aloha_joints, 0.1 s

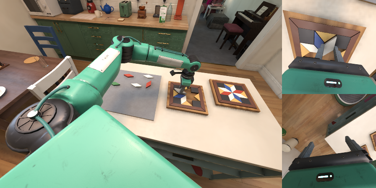R joints -6 119 13 111 119 -84 25, 458 -460 309, 0 0 -100, 0 100 0, 110. L joints 89 26 -103 80 91 -77 -11, 673 128 48, 0 0 -100, 91 42 0, 33. Torso joints 642. Base. Head 38 49. Camera 117 46 579, 51 40 -76, 61 -79 0
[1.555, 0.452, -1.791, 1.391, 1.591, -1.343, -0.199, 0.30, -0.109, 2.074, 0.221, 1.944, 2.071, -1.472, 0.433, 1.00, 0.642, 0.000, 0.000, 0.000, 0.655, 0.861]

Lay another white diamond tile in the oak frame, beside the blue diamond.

[1.547, 0.451, -1.793, 1.390, 1.584, -1.337, -0.197, 0.00, -0.109, 2.074, 0.221, 1.944, 2.071, -1.472, 0.433, 1.00, 0.642, 0.000, 0.000, 0.000, 0.654, 0.860]
